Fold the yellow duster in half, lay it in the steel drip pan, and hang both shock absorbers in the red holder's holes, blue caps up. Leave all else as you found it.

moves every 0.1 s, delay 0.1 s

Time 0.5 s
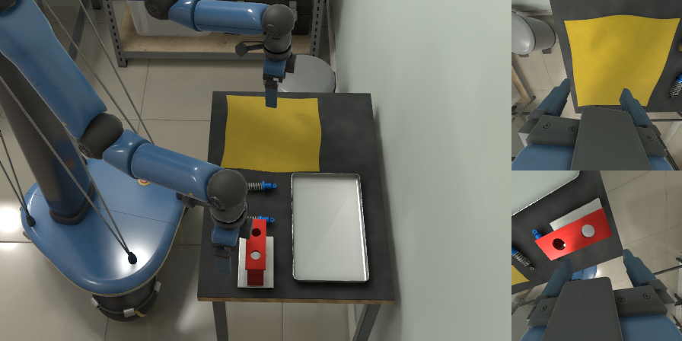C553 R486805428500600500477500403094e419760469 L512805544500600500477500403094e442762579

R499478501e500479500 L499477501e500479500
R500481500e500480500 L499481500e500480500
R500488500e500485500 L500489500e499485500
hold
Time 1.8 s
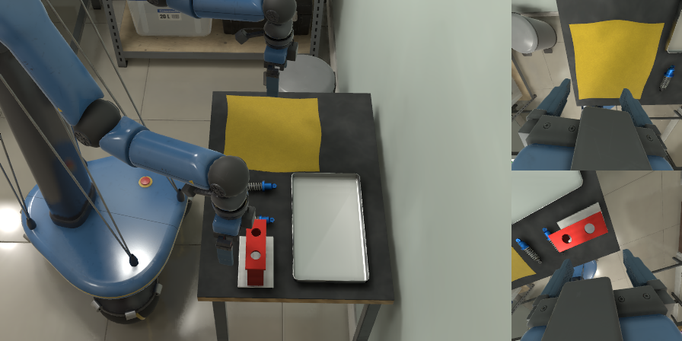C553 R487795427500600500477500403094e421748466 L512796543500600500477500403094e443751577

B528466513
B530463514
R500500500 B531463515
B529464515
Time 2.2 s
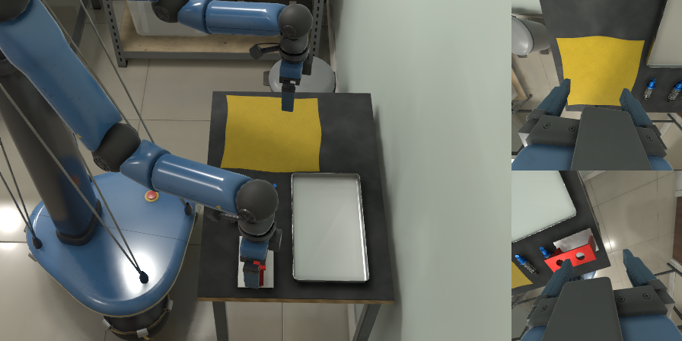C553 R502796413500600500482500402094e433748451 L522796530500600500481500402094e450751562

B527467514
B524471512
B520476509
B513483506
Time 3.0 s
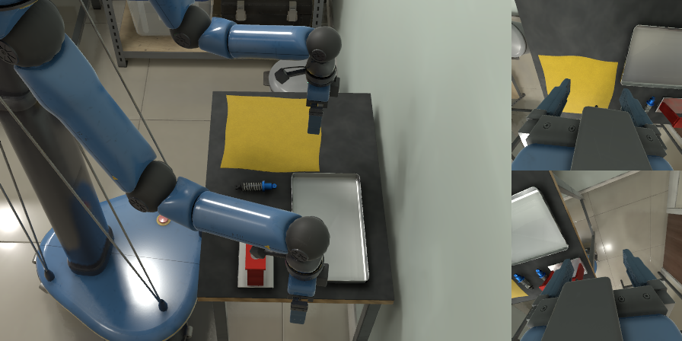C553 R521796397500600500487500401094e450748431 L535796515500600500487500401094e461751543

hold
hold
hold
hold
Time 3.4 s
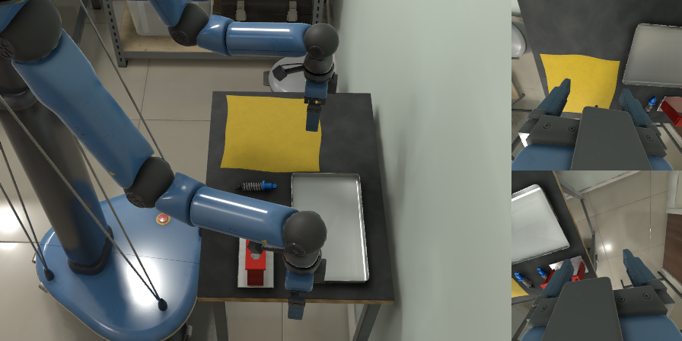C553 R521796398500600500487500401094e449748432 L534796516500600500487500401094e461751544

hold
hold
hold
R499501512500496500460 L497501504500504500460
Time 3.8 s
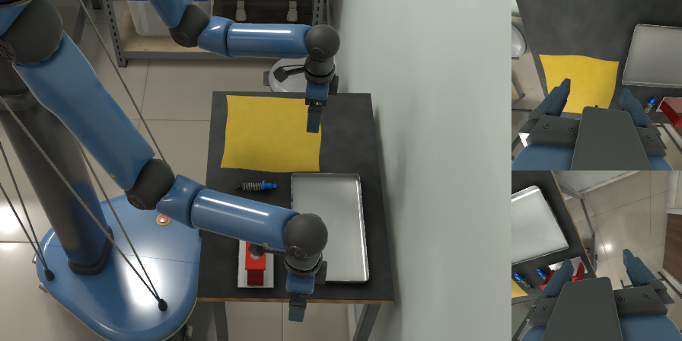C553 R521796397500600500487500401094e449748432 L535796515500600500487500401094e461751543

R498503524500491500460 L495503509500508500460
R496504536500487500460 L492504514500511500460
R495505545500484500500 L490504517500514500460
R494506549500482500500 L489506519500516500500
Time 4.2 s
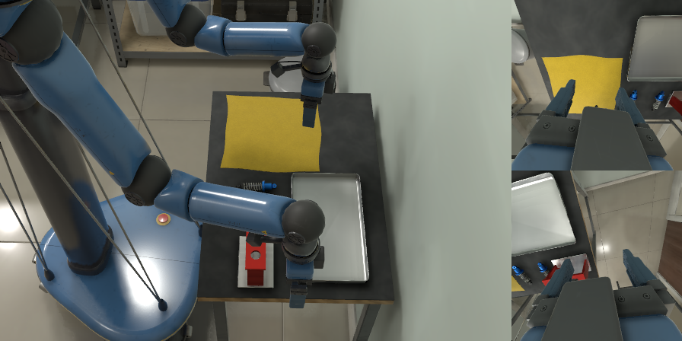C553 R520797407500600500499500400094e446751436 L533797519500600500476500403070e458752545

R494506549500482500461 L489507519500516500500
R495507548501482500500 L489508518500516500500
R495509548501482500500 L489508518500516500500
R495510548500482500500 L490509518500515500500
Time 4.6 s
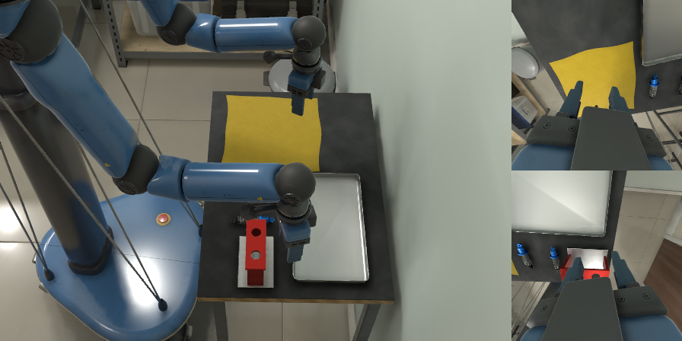C553 R517800429500600500527500404054e440754445 L528800527500600500453500412045e452755549

R495509548500482500500 L490509518500515500500
R495509547501482500500 L489510518500516500500
R495510546501482500500 L490510517501516500500
R495511545500482500500 L490510517501516500500
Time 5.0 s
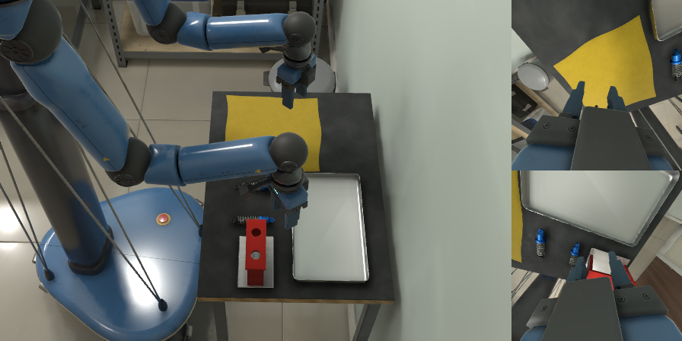C553 R515804450500600500553500415044e436756451 L523804535500600499433499426045e446757553

R495511543500483500500 L490510516500516500500
R496511542501483500500 L490511516500516500500
R496511541501482500500 L491511516500515500500
R496511539501482500500 L492512515500515500500
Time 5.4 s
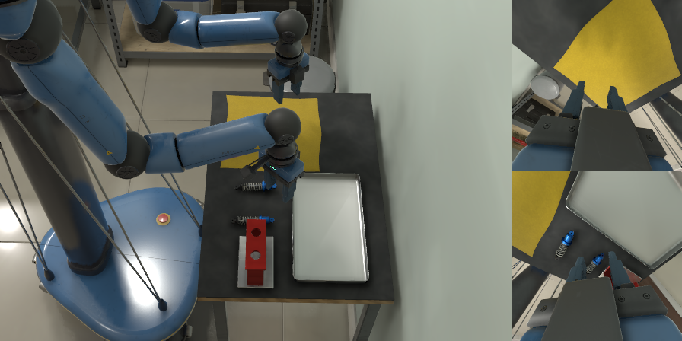C553 R513809470500600499574500432044e434756456 L518809543500600500417500445045e440758555

R496511537500482500500 L492512514500516500500
R496512535500482500500 L492512513500516500500
R496512533501482500500 L493512512500516500500
R497512531501482500500 L493512511500516500500
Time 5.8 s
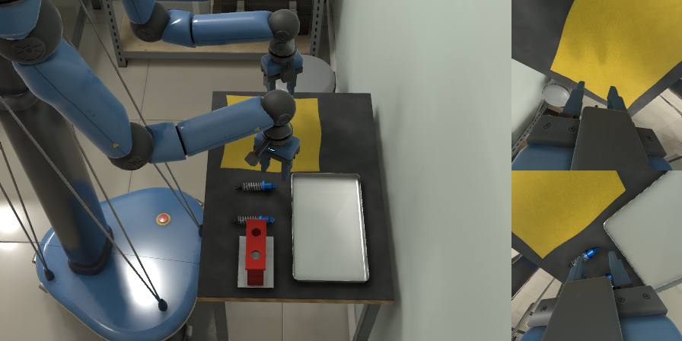C553 R511815487500600499590500456044e436756460 L515815549500600500406499466045e436759557

R497512529501482500500 L493512511500515500500
R497511526500483500500 L494512510501515499500
R498510522500484500500 L495511508501514499500
R498508516501487500500 L497508506500512500500
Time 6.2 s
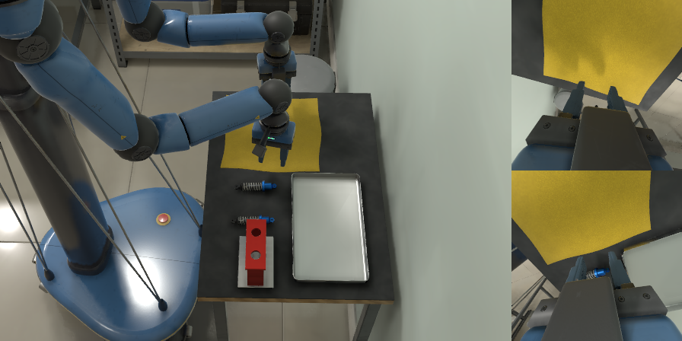C553 R510820500500600500598500482044e438754465 L512820554500600500401500490045e432760557

R499506511501491500500 L498505504500508500500
R500503505500495500500 L499503502500504500500
hold
hold
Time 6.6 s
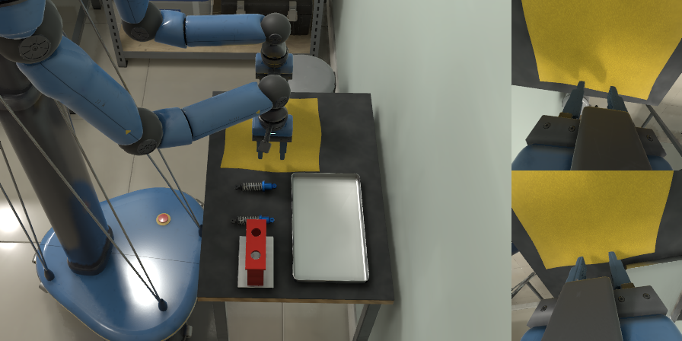C553 R509823505500600500600500497044e440753467 L511823556500600500400500503045e431760558

hold
hold
R499506500 L499506500
R498513500 L499512499
R498513500500500499500 L498513499
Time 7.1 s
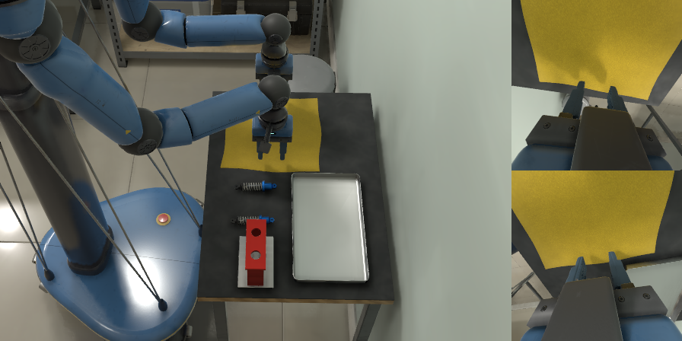C553 R509824505500600500600500497044e440753467 L511824556500600500400500503045e431760558

R499511500 L499511500
R499510500 L499509500
R500507500 L499506499
R499505500 L499505499
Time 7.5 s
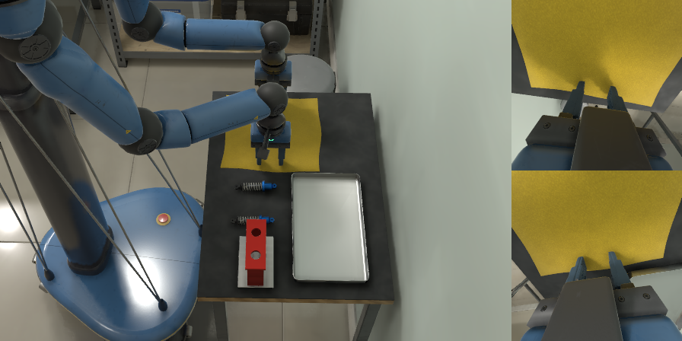C553 R509830505500600500600500497044e440753467 L510830556500600500400500503045e431760558

R500503500 L500504500
hold
hold
R500502499501501500490 L500501499500500500490
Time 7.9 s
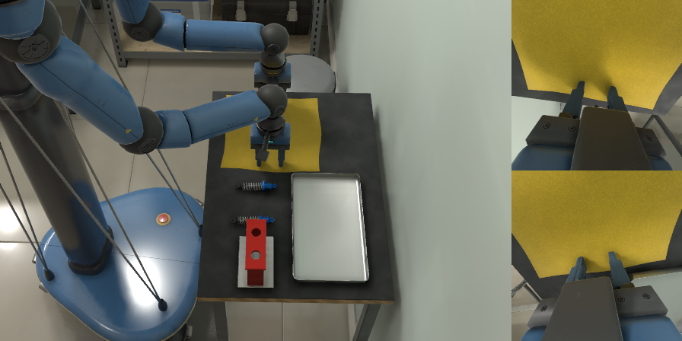C553 R508831505501600500600499497044e440753468 L510831555500600500400500503045e431760558

R499503499501501500490 L500501499500500500490
R499503499500500500490 L500501499500501500490
hold
R500503499500500500490 L500501499500500500500
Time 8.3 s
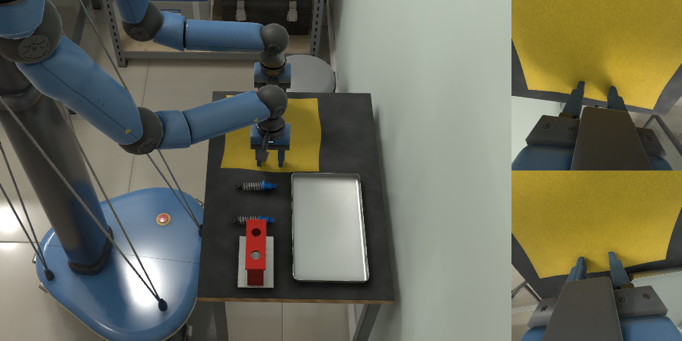C553 R508831505500600500600500496037e440753467 L510831555500600500400500504045e431760558

R500503499500500500490 L500501499500500500490
R500503499500500500490 L500501499500500500490
R500503499500500500490 L500502500500500500490
R500503499500500500490 L500501500500500500490
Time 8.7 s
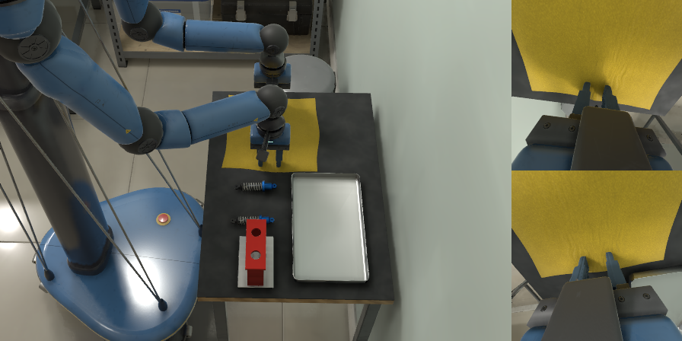C553 R508831505500600500600500496035e440753467 L510831555500600500400500504025e431760558

R500503499500500500490 L500501500500500500492
R500503499500500500490 L500502500500500500492
R500503499500500500490
L500501501500500501495
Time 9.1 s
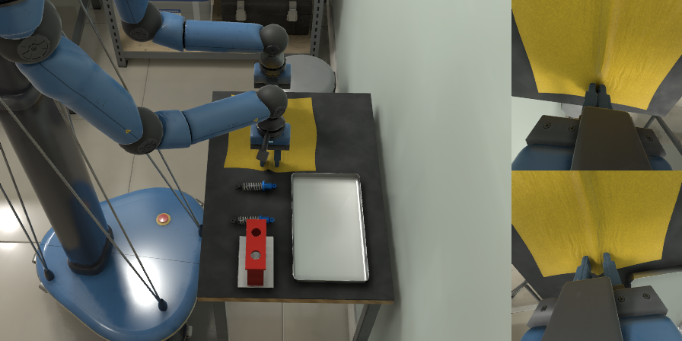C553 R508831505500600500600500496025e440753467 L510831555501600500400501504006e431760557

R499503499500500500492
R499503499500500500492
R499503499500500500492 L500501500500500500500
hold
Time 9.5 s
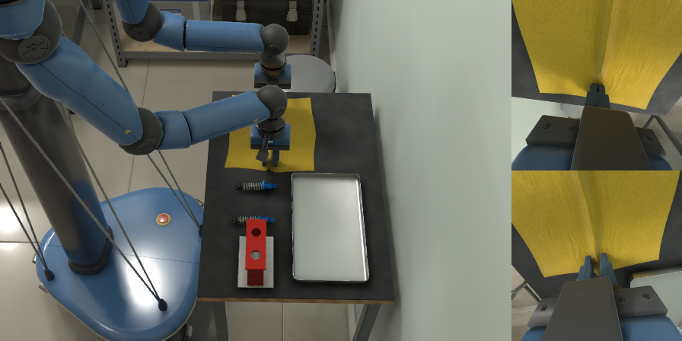C553 R509831505501600501600499496016e440753467 L510831555500600500400500504003e431760557

R499503499499500501495
hold
hold
R498503499
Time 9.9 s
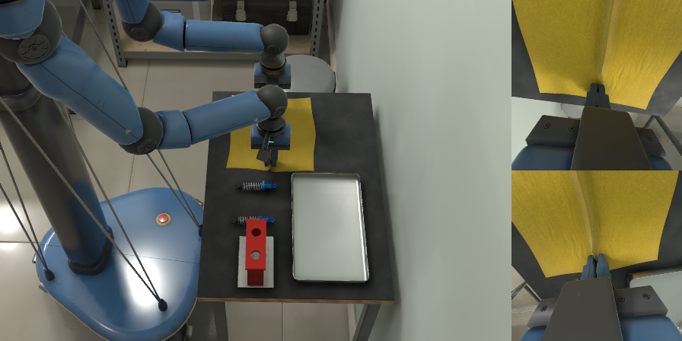C553 R509831505501600501600499496007e440753467 L510831555500600500400500503003e431760557

R498502499
L500500501
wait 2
R498493499500499500500 L500492500500500499500
R498483498499499499500 L500482500500500498500
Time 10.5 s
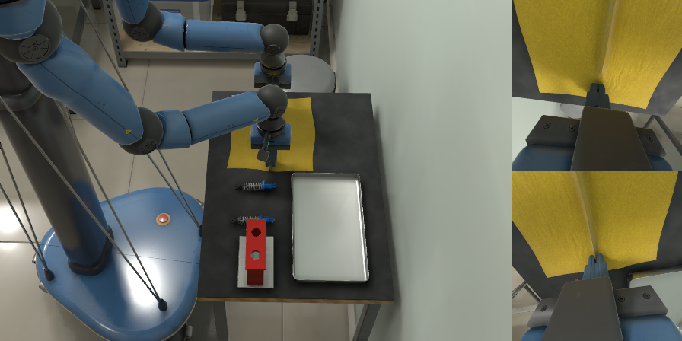C553 R509831505501600501600499496002e440753467 L510831555500600500400500503003e431760557

R499471499499499497500 L499470500500500497500
R500461499499499496500 L499460500500499495500
R502455495499500493500 L502454497500499492500
R506452491499500490500 L506453492500500490500
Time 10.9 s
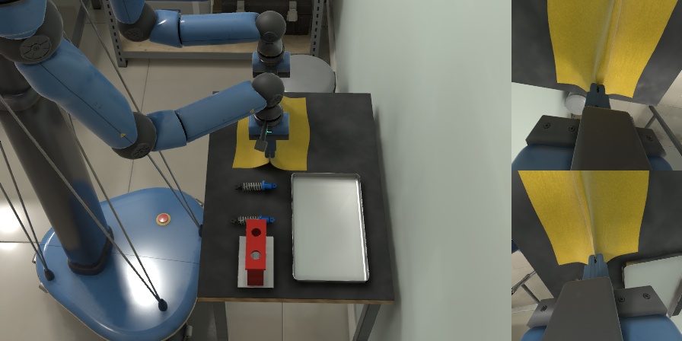C553 R508821505504600500600496497002e436755466 L510821555504600500400504503003e427760558

R513455482499500490500 L513455483500500490500
R520461474500500492500 L518461475500500492500
R525470467500500493500 L524469468500500493500
R529478462499499493500 L529477463500499493500
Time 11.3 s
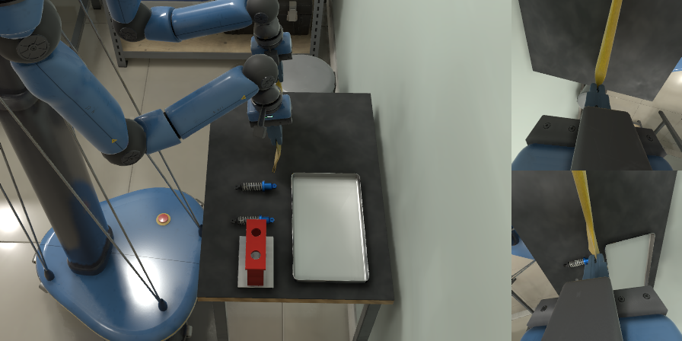C553 R513799498519598500598481498002e432756462 L515799548519598499402519503003e427760557

R530485460499499494500 L531485460500499494500
R531490459499500495500 L531490459500500495500
R531495458499500495500 L531494458500500495500
R531498458499500495500 L531498458500500495500
